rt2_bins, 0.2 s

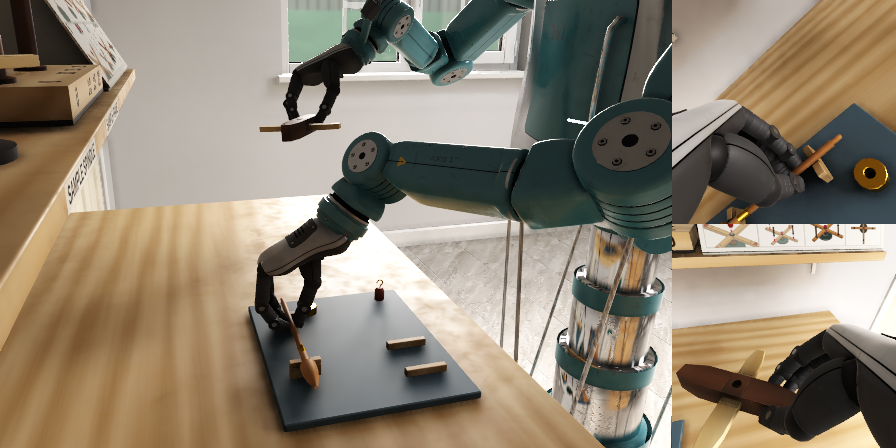R 444 -221 244, 25 53 -81, 85 -51 -8, 19, tips 16 28 124, 24 63 126, 6 62 125. L 511 61 36, 1 -5 -100, -100 -8 0, 2, tips 15 -37 124, 24 -55 125, 7 -55 126. Base. Camera 582 716 388, -18 -93 -33, -98 19 1

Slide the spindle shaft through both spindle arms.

0 128 128 128 128 128 128 243 128 128 128 128 128 128 128 128 128 128 128 134 128 128 128 255 128 128 128 128 128 128 128 128 128 128 128 128
